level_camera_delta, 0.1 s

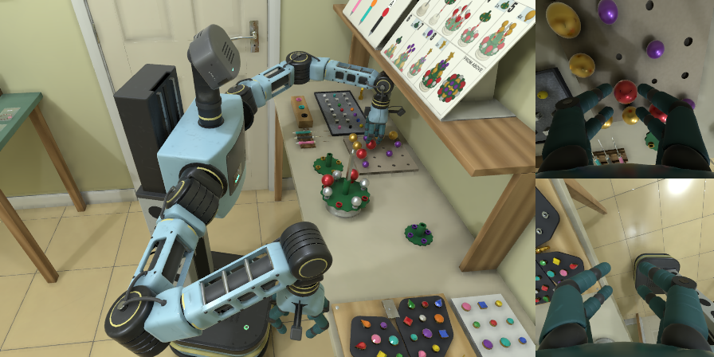R 56 662 339, -1 100 0, -99 0 16, 36, tips 19 -26 131, 19 26 131, -19 26 131, -19 -26 131. L 391 755 1108, -1 100 0, -11 0 -99, 32, tips 19 24 131, 19 -24 131, -19 -24 131, -19 24 131. Base. Camera 1601, 0 65 76, 100 0 0

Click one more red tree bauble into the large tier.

R499500500500500500501t500500500i500500500m500500500r500500500 L503498499501506508499t500499500i500500500m500501500r500500500 B500500500
